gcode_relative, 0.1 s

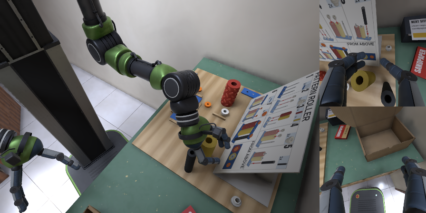R 359 -144 179, 70 0 -71, 1 -100 0, 126, tips 0 -75 146, 12 74 147, -12 74 147. L 615 263 179, 60 37 -71, 25 -93 -27, 33, tips 0 25 146, 12 -25 147, -12 -25 147. Base. Camera 678 -9 687, -48 40 -78, 67 74 -4

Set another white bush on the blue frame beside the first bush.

T2 G91 G1 X11.5 Y-9.1 Z-17.4 A0.0 B-0.1 C2.6 S32.5
